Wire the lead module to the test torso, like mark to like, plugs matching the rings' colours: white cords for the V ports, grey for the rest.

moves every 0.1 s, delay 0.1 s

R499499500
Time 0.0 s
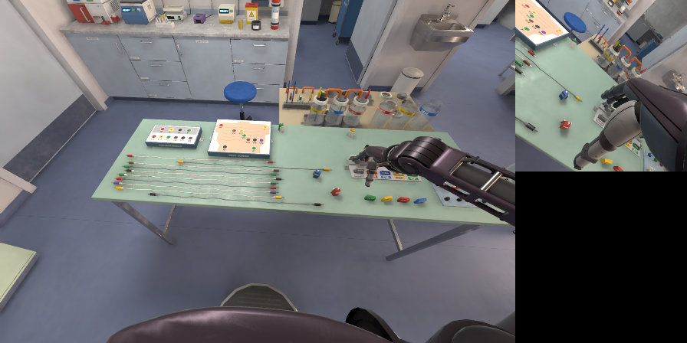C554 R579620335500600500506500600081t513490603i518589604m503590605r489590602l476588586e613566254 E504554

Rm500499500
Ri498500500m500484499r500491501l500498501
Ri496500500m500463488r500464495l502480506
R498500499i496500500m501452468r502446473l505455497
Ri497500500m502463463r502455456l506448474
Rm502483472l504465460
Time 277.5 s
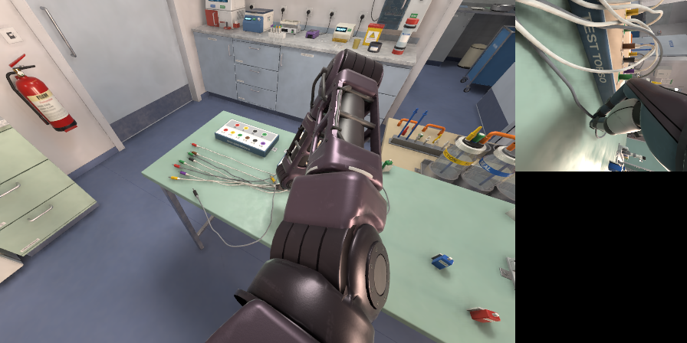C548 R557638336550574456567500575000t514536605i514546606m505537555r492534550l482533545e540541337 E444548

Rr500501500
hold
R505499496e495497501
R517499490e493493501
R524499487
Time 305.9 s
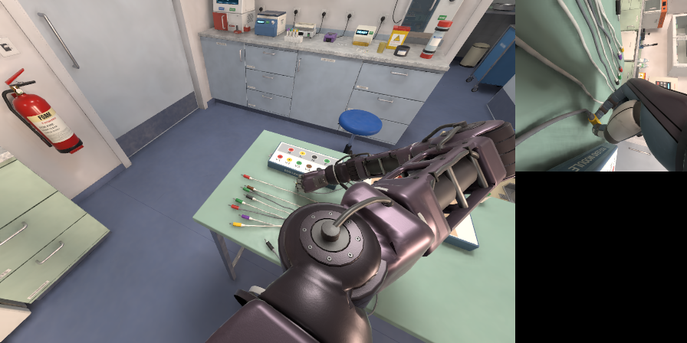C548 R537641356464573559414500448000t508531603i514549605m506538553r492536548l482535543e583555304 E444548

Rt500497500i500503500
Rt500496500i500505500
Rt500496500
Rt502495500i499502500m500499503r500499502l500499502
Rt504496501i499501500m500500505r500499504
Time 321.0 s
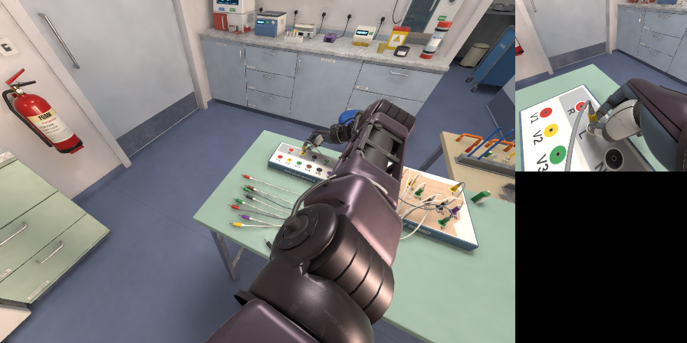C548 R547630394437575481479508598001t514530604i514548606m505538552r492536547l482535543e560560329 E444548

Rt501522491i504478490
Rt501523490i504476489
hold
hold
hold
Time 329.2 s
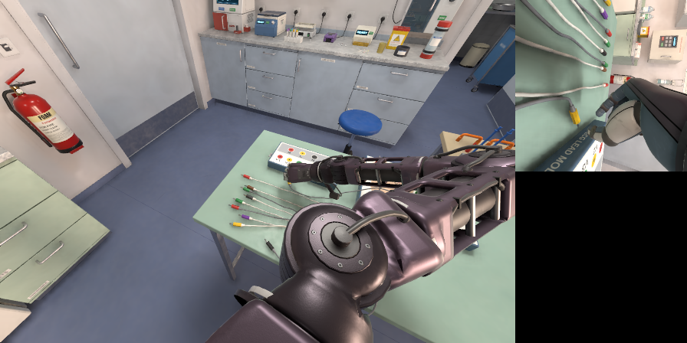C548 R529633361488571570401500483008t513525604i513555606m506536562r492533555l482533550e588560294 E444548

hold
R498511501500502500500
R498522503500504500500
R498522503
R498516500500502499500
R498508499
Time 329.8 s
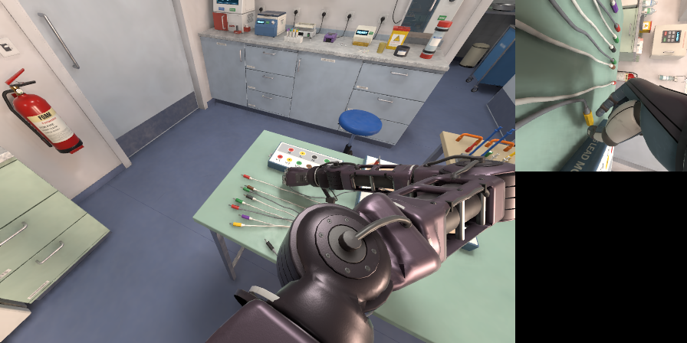C548 R529640362490571570401499487008t513525604i513555606m506536562r492533555l482533550e587567295 E444548

hold
hold
Rt501504500i501495500
hold
Ri501495500
Rt500504500i501493499
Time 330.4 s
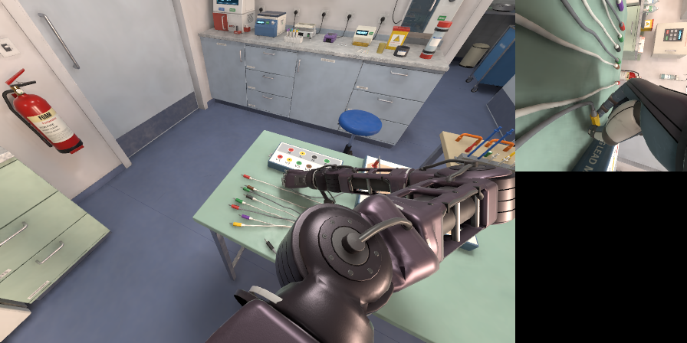C548 R528642362491571570401500488005t512527604i513554606m506536562r492533555l482533550e587569295 E444548

Ri501492499
Rt500504500i501491499
Rt500501500i501494499
Rt501505498i502491497m500500499
Rt501510496i502486494m500500497r500500497l500500498
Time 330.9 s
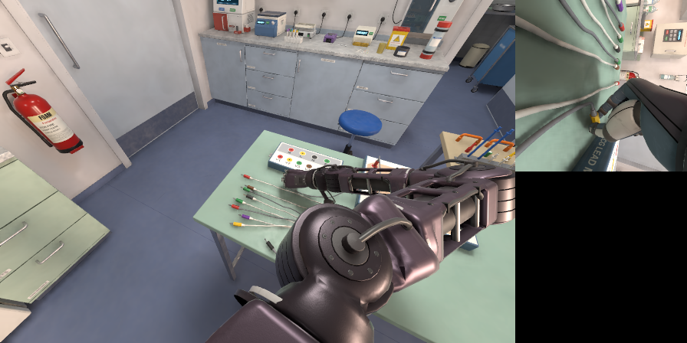C548 R528642362491571570401500488002t512530605i513551607m506536562r492533555l482533550e587569295 E444548

R501502500
R501501500t501510497i502486495m500500497l501500498
R501496500m500500497r500500498l501500498
R500489500r500500498
R499481500t501509497i502489497m500500497r500500498l500500498
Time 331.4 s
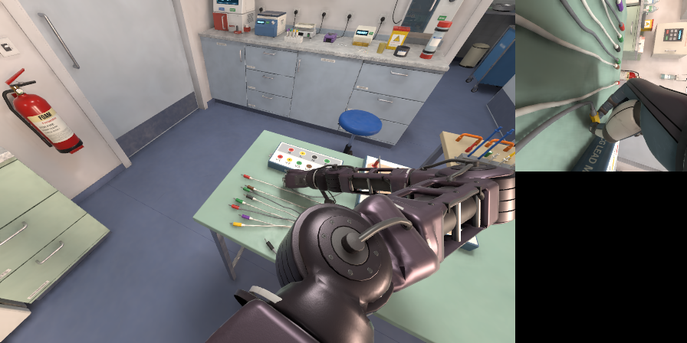C548 R529642362492571570401500488000t513530604i513549606m506536558r492533552l483533547e587568295 E444548

R498477499t501506498i501493498r500500498l500500498
R498484499i501494499m500501498r500501498l500501499
Rm500501500r500501499
R499499500i501494498r500502500l500501500
hold
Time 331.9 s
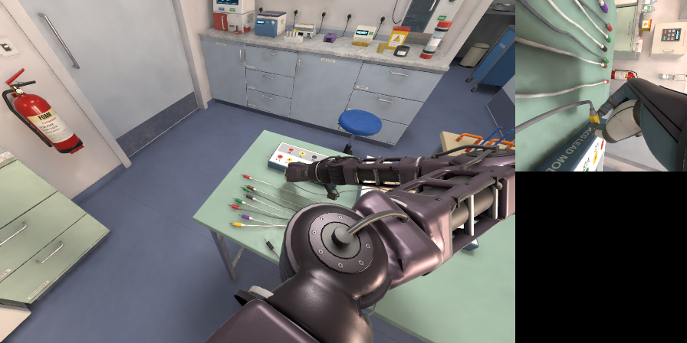C548 R529634362492571570401500488002t513529604i513550606m506537555r492534550l482533545e588560295 E444548

hold
hold
R500493503498502502500
R501485506495504504500t501509498i502490497
R503479509490508507500t501510497i502489496m500500499r499500499l500501499
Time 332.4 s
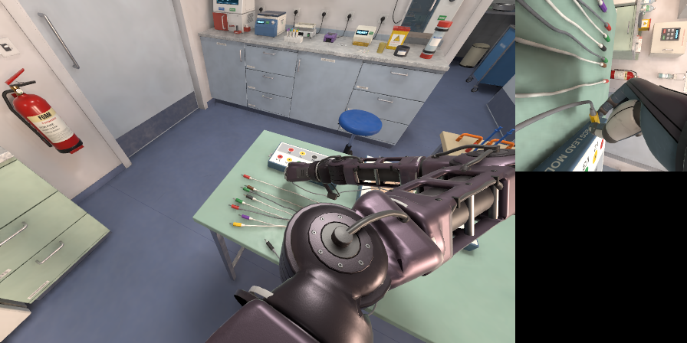C548 R529633363492572569401499489002t513530604i513550606m506537556r492535550l482534545e588560295 E444548

R504476511485512511500m500500498r499501498
R504473513481516514500t501510497l500501498
R506472515479518515500m500500498r500501498
R507472516478519516500t501512496i502488496
R508474519478519516500t501511497i501489497e490480511
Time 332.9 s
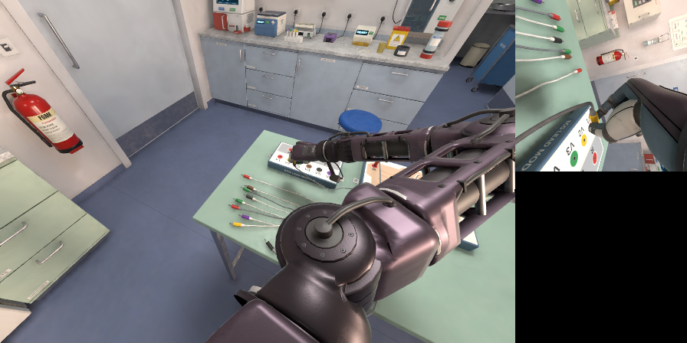C548 R532620368489587548404479517001t513530604i514549606m506538554r491536548l482535543e585546300 E444548

R510479523478519516500m500500499e488486515
R513485526478519517500t501510497
R514492528478520517500
R515497529478519516500t501511496i502488495
R515499529478519516500
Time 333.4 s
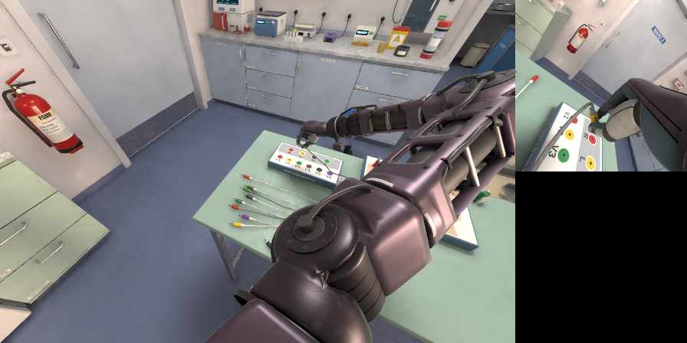C548 R538611380472595515426468560001t513530605i513550606m506538553r492536547l482535543e578538308 E444548

R515501529477519516500t501510496i502489496
R514507524478519516500t501513496i502487496
R512514519478520516500t501512496i502489496
R507519511480518514500t501514495i502486495
R503522504482516512500t502511496i502488496
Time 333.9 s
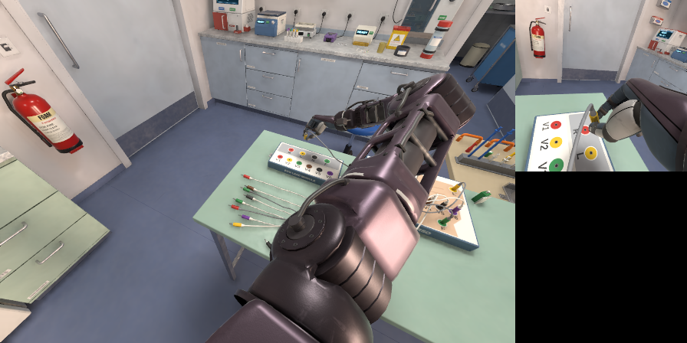C548 R545613393445583491461483591001t513530604i513549606m506538553r492536547l482535543e568547322 E444548

R501519500487512509500i502489497
R500516500492507506500t502510497
R499512499496503503500t501510497i502489496
R498509499
hold
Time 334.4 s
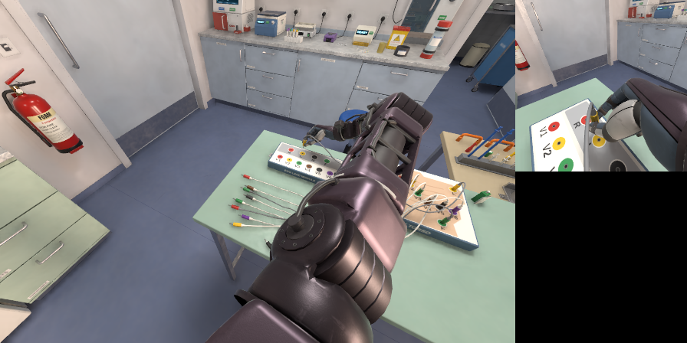C548 R546623394430570486480500598001t513530604i514549606m506538553r492536547l482535543e563556327 E444548

R499501499
hold
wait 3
R499499498
hold
R498499498
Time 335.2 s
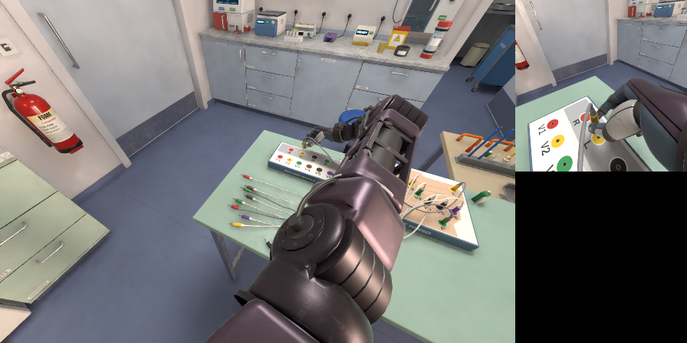C548 R546624394431571486480500598001t513530604i514549606m506538553r492536547l482535543e563557327 E444548

hold
hold
R499499499
R500502500t502512496
R500508500
R500511500
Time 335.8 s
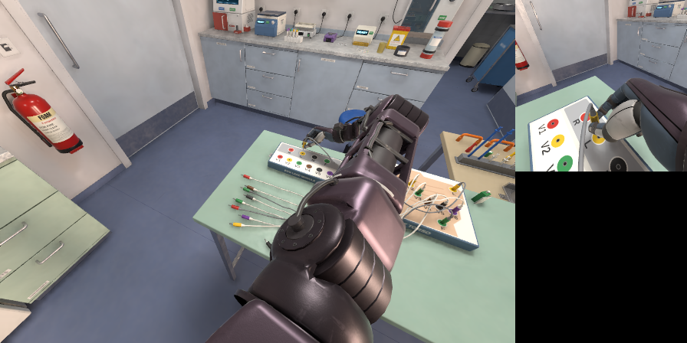C548 R546625394431571486480500598001t513530604i514549606m506538553r492536547l482535543e563557327 E444548

R500509500
R499506499
R498505498
R499503498
R499502499
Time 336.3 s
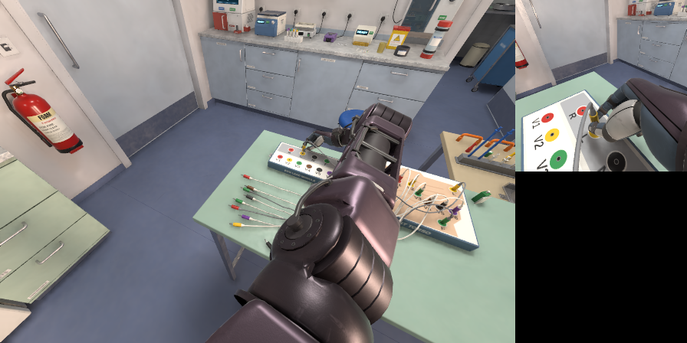C548 R546630394431571486480500598001t513530604i514549606m506538553r492536547l482535543e560562329 E444548

R498502499
hold
hold
Rt500513496i502488496
Rt500511496i502489496
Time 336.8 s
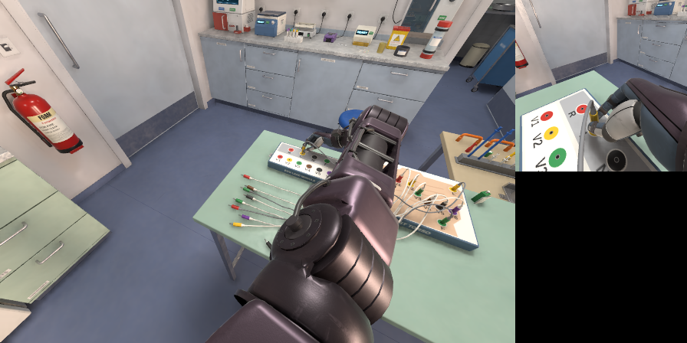C548 R546630394431571486480500598001t514530604i514549606m506538553r492536547l482535543e559563329 E444548

R498501499t500515495i502486495
R498504499t500517494i502483494
R498506499t500514495i502485495
R498507499t500516494i503483494
R498507499t500517493i504480492
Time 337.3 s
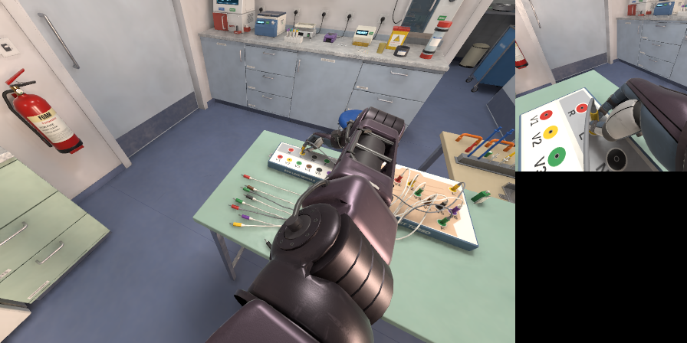C548 R547631395430570486480500598000t515531604i513550606m506538553r492536547l482535543e558564330 E444548

Rt499519491i502478490
Rt499522490i503476489
hold
Rt499521490i503477489
hold
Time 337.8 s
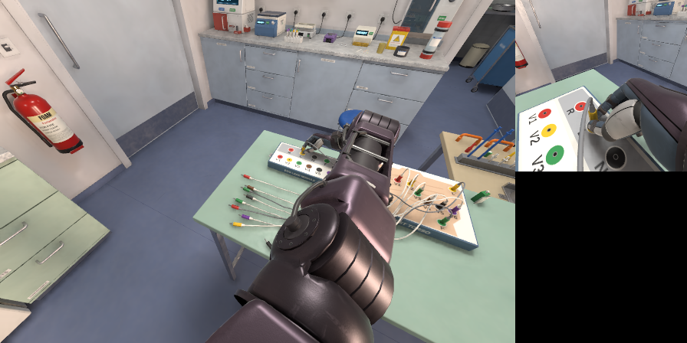C548 R547632395430570486480499598000t516531604i515549606m506538553r492536547l482535543e558566331 E444548

R497502499
R498501499
R498501499t499511496i502488496
Rt501500500i501500500
Rt500498500i500502500
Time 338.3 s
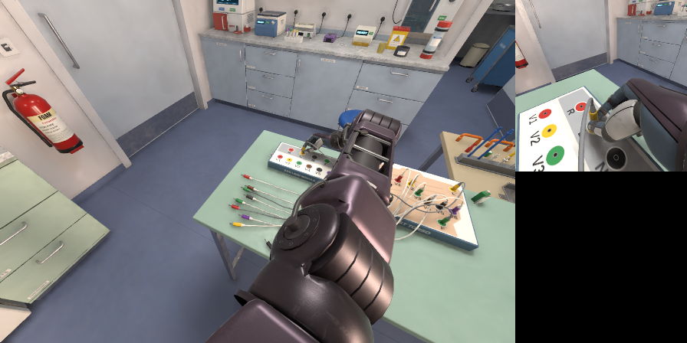C548 R547632395430570486480500598000t516531604i513549606m506538553r492536547l482535543e558565330 E444548

Rt500496500i500504500
R498500499i499504500
hold
Rt500499500
Rt499500500i500501499m500500502r500500501l500500501
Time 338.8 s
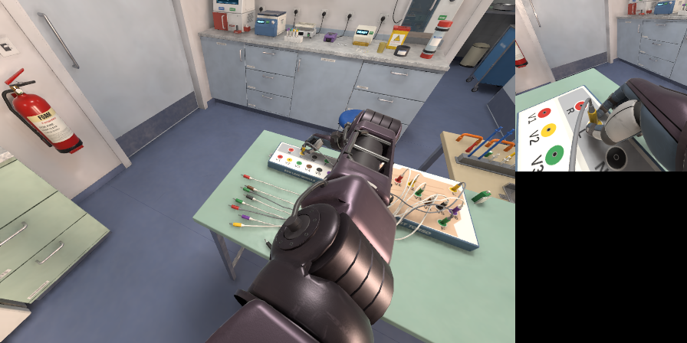C548 R546633394431571486480500598007t516526604i513554606m506538553r492536547l482535543e558565330 E444548

R498496498500501496500t498499500m500499504r500498503
R497490497501501489500i500500499r500497504l500498504
R496485497503500485500t498499500m499499506r500499505l500499503
R496483497504499483500i500499500m499500504l501498503
R496484498504500483500r500500503l501499503
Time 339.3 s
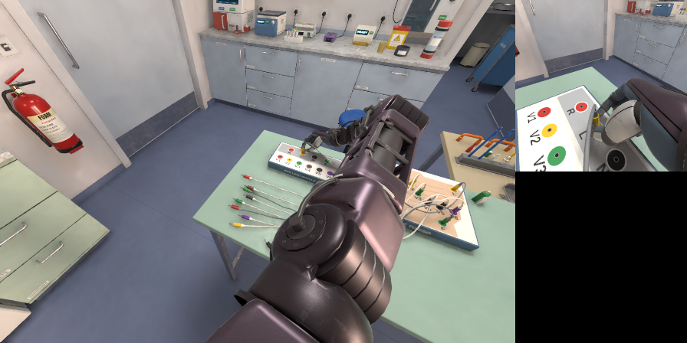C548 R546630394440579488481501598007t514526604i513554605m506536557r492534551l482534546e564555326 E444548

R496484499503500483500m500500502r500500502
R496486500503500483500m500500502
R496489499503500483500t499500500r500500501l500500501
R496491500506500486500m500500502l500500501
R497491501510500490500t499499501
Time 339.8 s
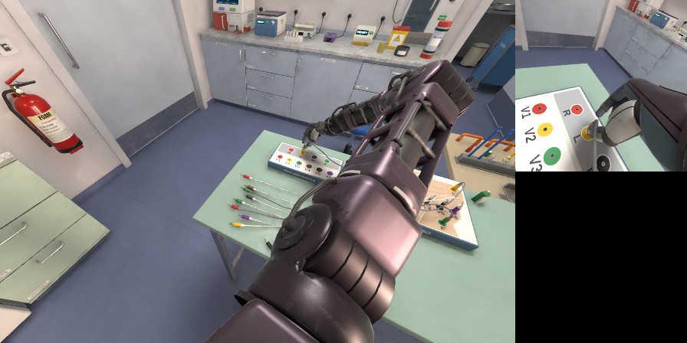C548 R545623394469595493481500598007t513525604i513554605m505536561r492534555l482533549e566540322 E444548

R498491501512500493500
R498491501513501494500
R497491502514501494500
R497491502514501494500
R498493501510501496500t501502499
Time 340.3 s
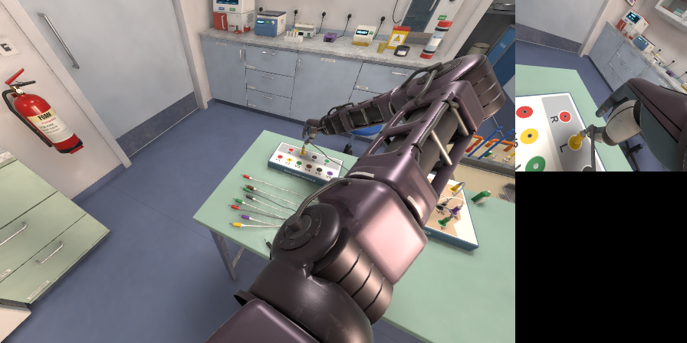C548 R545618396483597515481481596009t512523605i513554605m505536562r492534555l482533550e571538316 E444548

R498496500504500498500
hold
Rt501502500
Rt501500500
hold
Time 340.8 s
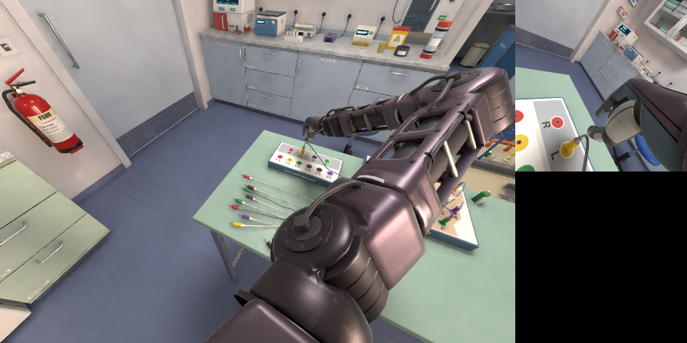C548 R545616397487596524480474594007t513525604i513554605m505536562r492534555l482533550e575540314 E444548

Rt500499500
R500500500
hold
hold
hold
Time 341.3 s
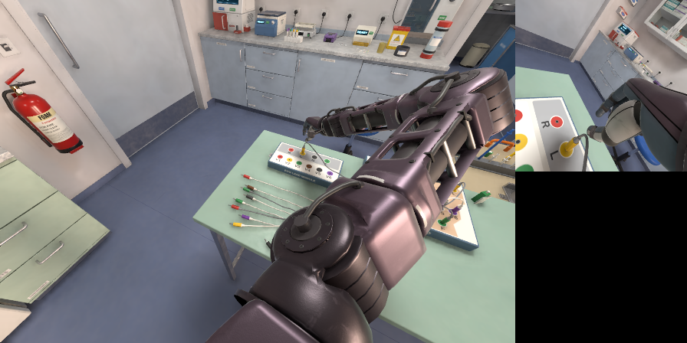C548 R545616397487596524480474594008t513525604i513554605m505536562r492534555l482533550e574541314 E444548

Rt503502500i499503501m500500501
Rt522511498i499520501m500501512r500499506l500500501
Rt538526488i502544493m498525538r499506527l500500512
Rt539541474i507557481m496569537r495539545l493518534
Rt520548464i508546477m498585515r494577529l485554532
Rt499541466i508526481m501568491r495579504l481568510
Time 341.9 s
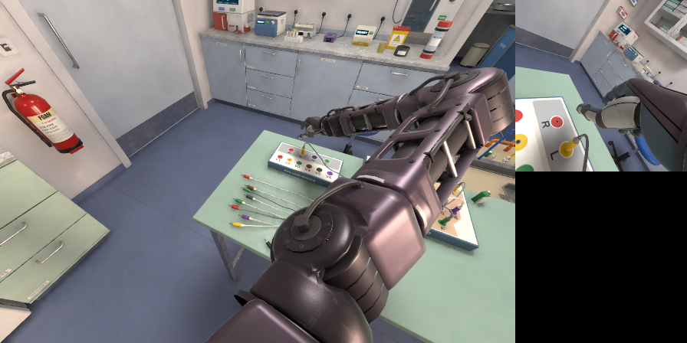C548 R545616397487596524480474594023t555554590i516603597m502575606r490550593l481537573e574541314 E444548

Rt492525479i505510490l487553492
Rt495509492i502500499m501508494r500515492l496519491
Rt498495504i496483513m500482510r500497502l500504497
Rt494482511i492455523m499440511r502464514l503483509
Rt484470511i493435517m501421487r504429497l510451505
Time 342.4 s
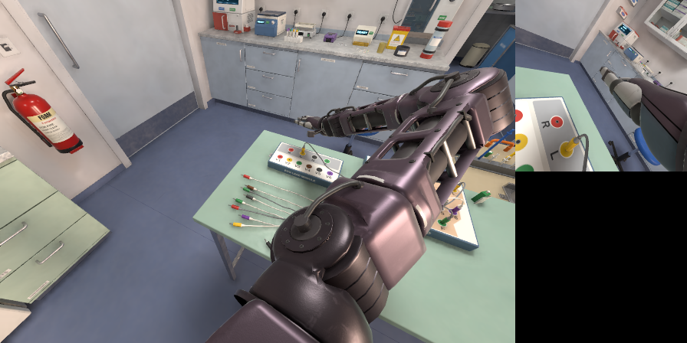C548 R545616397487596524480474594020t551584564i521613590m504621594r486614589l465597577e574541314 E444548

Rt474462502i497445506m502434464r505427468l515438484
Rt475467496i500467499m504468463r504453458l512452465
Rt483480495i500488498m502493480r502485470l509480468
Rt492492496i500496499m500498494l503497484
Rt497497498m500499495r501499495l501500495
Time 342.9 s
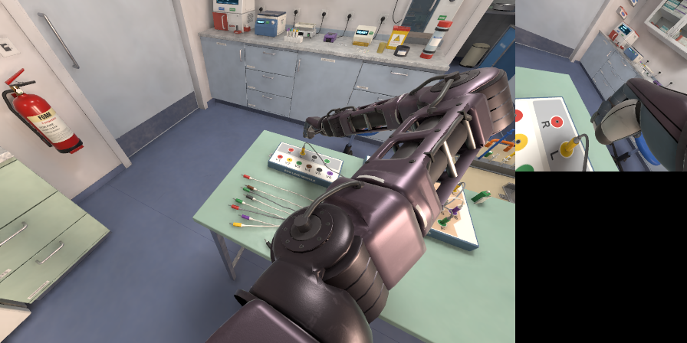C548 R545616397487596524480474594000t522541570i514546606m505537567r491534562l480533555e574541314 E444548

R498504497t498497498r500500496
R498511494i501496499
R498513492
R499510492i500497499
R500506493
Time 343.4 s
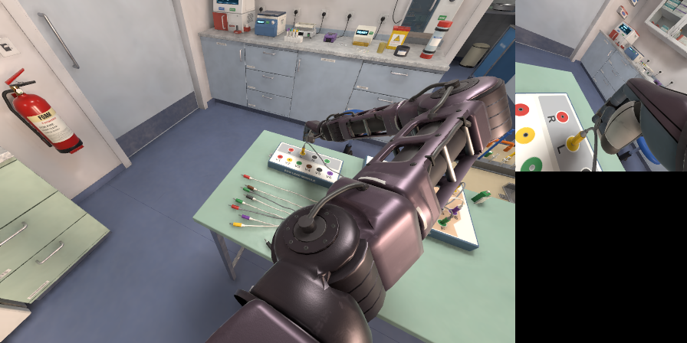C548 R545620395487596524480474594000t518537567i515541605m505536562r491533556l481532550e576544313 E444548

R500504495
R500504497
R500506499
R500507500
R500508501i500501500
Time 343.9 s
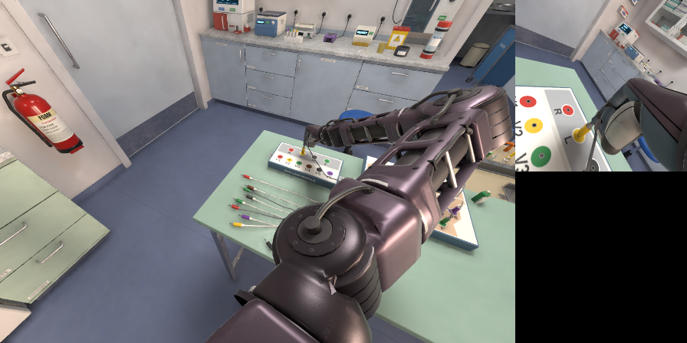C548 R545623393487596524480474594000t518537567i515539604m505536562r491533556l481533550e577546312 E444548

R499510502
R498512502
R499513501i499505502
R499516502i499506502
R499518502
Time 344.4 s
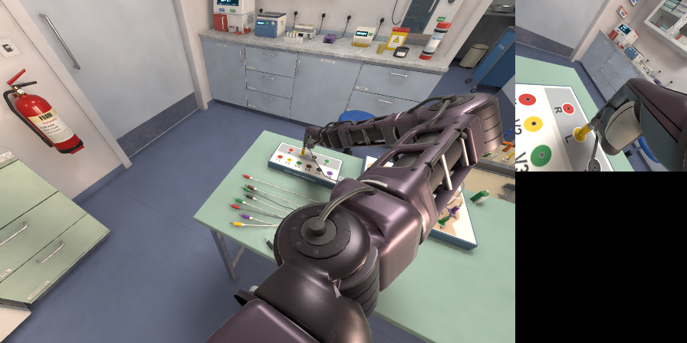C548 R546624395487596525481473594000t518536568i515537603m505536562r491533556l481533550e578549314 E444548

R499521502
R500503504499500500500i499505502
R500504504499500500500i499508502
R499506505i499506502
Ri499505501
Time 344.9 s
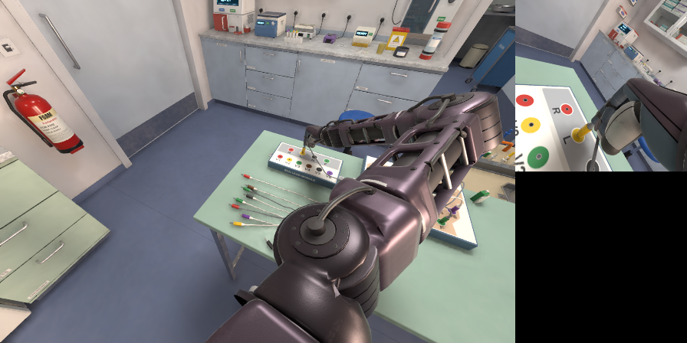C548 R546624395486596525481473594000t518537568i515539604m505536562r491533556l481533550e577549313 E444548

Ri498508502
R499502500i499506502
R499501501i499502501
R499500500
Ri500498500
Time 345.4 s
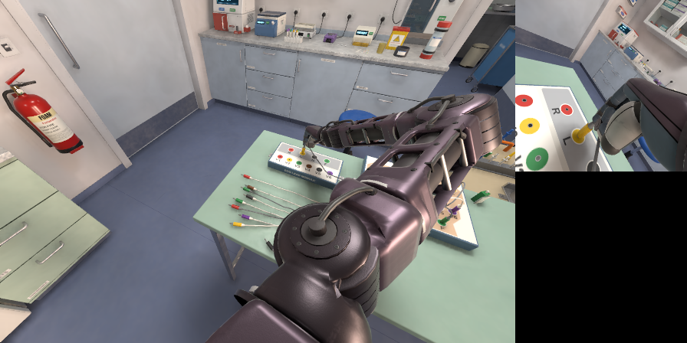C548 R546624395486596525481473594000t518537567i514545606m505536562r491533556l481533550e577549313 E444548

R498498499i501496499
Ri500498499
Ri501496499
hold
Rt499501500
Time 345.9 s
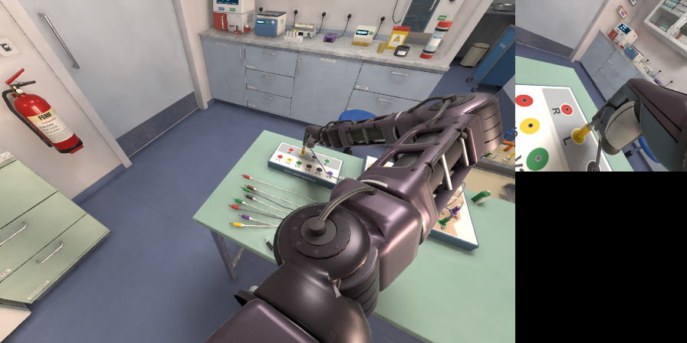C548 R546624395486596525481473594000t518537567i514542605m505536562r491533556l481533550e577548312 E444548

Ri500497499
hold
R499498499500500499500
R498495498
R496492495500500499500i500497499
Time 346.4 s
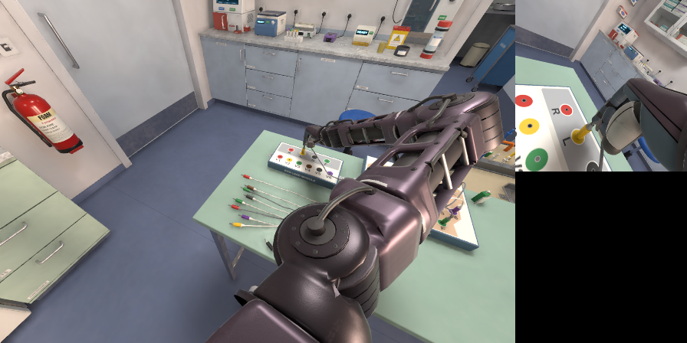C548 R545624394487596525481473594000t517538567i514541605m505536562r491533556l481533550e577548312 E444548

R499487498t501500500
R508483508
R514483515i500499500
R508490510i500501500
hold
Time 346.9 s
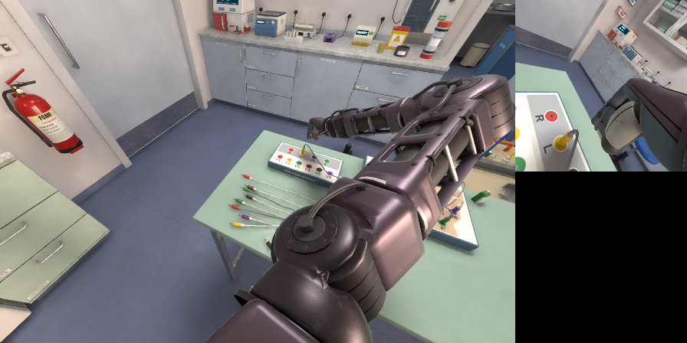C548 R549617398487596525481473594000t518537567i515539604m505536562r491533556l481533550e576542313 E444548

hold
hold
Rt500500504i499507502
Rt499496520i498521504
Rt496479535i497538503
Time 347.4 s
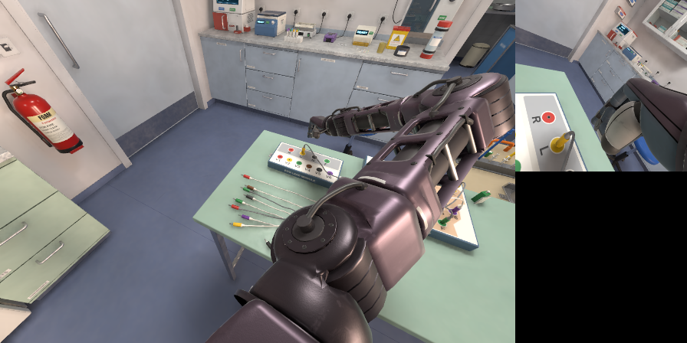C548 R549616398487596525481473594000t518537569i515540605m505536562r491533556l481533550e575542313 E444548

Rt495459533i498544499
Rt496456518i500535496l501500500
Rt498470503
Rt500486497
Ri500503499
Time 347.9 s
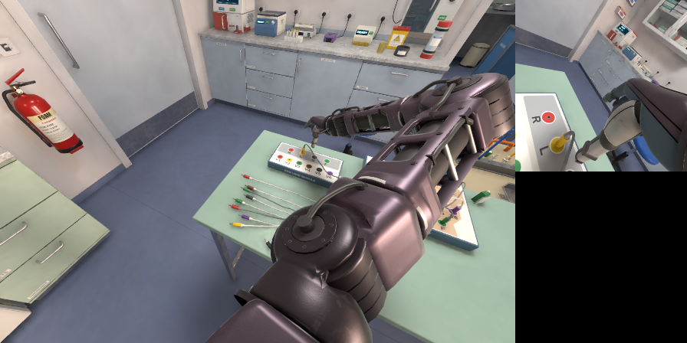C548 R549616398487596525481473594056t513493604i513587605m505536562r491533556l482533550e575542313 E444548

hold
hold
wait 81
R498499498499506501500t500514502i500493502
R496499495497512502500t500517502i500488502
R494499493495516502500t500516501i500489501
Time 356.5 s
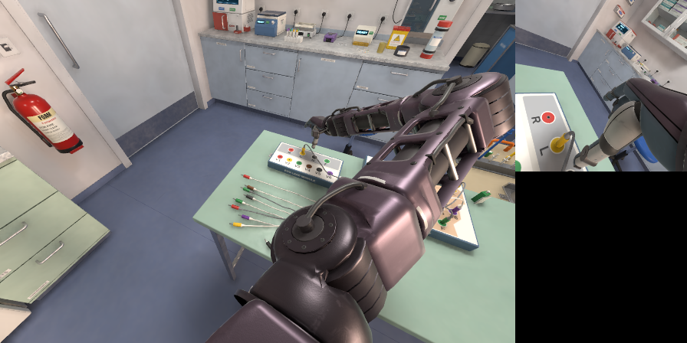C548 R549616398488596525484474595058t513492603i513588604m505536562r491533556l482533550e575541313 E444548

R494499493495518502500t500511500i500489500
R494500493495518503500t500512500i500490500
R494500493495517503500t500515500i500489500
R495501494495517502500i500489500
R496500496495517502500t500509500i500489500
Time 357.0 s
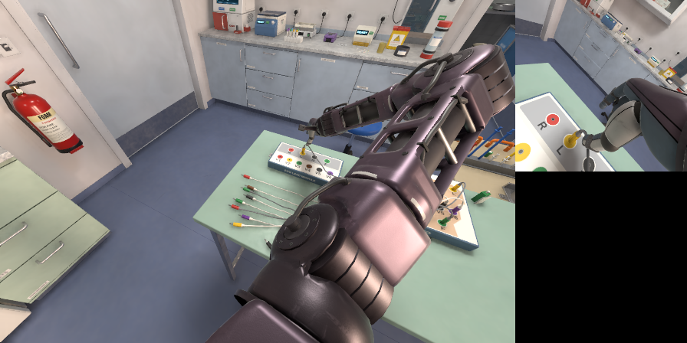C548 R547616394490598519516482597026t513514605i513569606m505536562r491533556l482533550e570534316 E444548

R496500498495518503500t500502500i500488500
R497500500496518503500t500503500i500494500
R498503501496517502500t500500499i500497499
R499507501495517502500t500508498i501493498r500500499l500500499e491507511
R499508501495518503500t499502500i499497500
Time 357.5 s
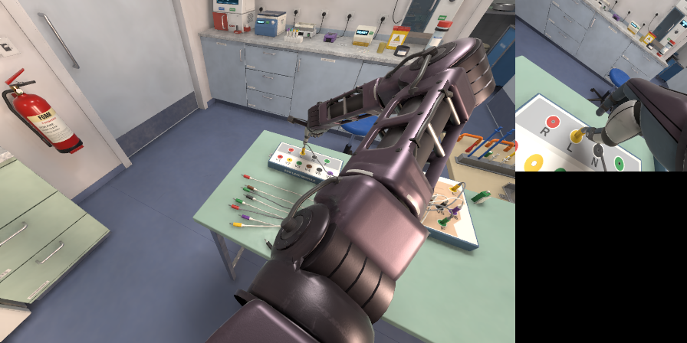C548 R546617393491599514547492588011t513523605i513556606m505536562r491533556l482533550e566534320 E444548

R498508500495516503500t500507498i501492498m500500499
R498508499497510501500t501513496i502487495m500500497r500500498l501500498
R499507499499504500500t500499500i500502500m500500501r500501500l501500500
R499504500500501500500m500500501l500500501
Rt499491503i498509503r500500501
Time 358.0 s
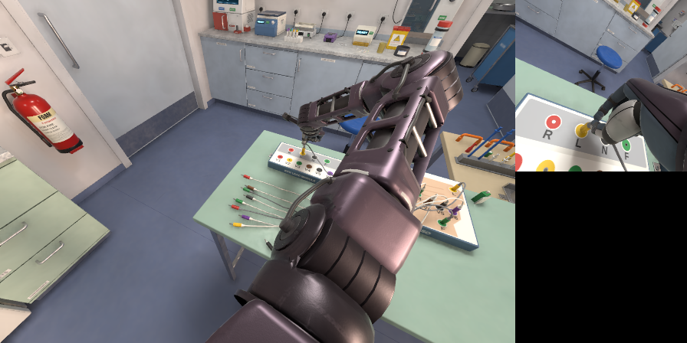C548 R545622393490599509566500575000t514533602i514545602m505536560r491533554l482533549e563539324 E444548

hold
Rt500498501
hold
hold
R499499499
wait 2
R499500500
R499502500t500507499i500496500
hold
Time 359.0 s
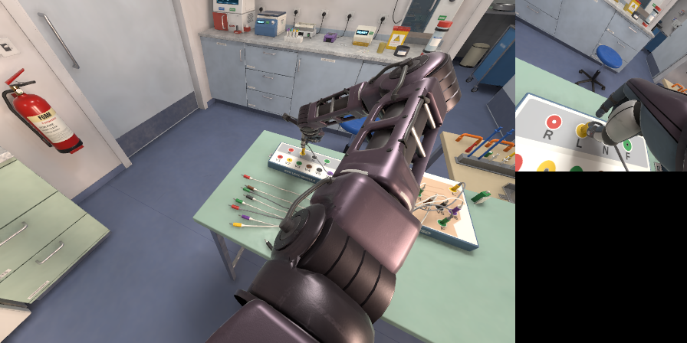C548 R545622394490599509566500575008t513524605i513553605m505536562r491533555l482533550e563539324 E444548

Rt500506500i501496500
Rt500504500i501495500
Rt500503500
Rt500504500i500496500
Rt500504500i500495500
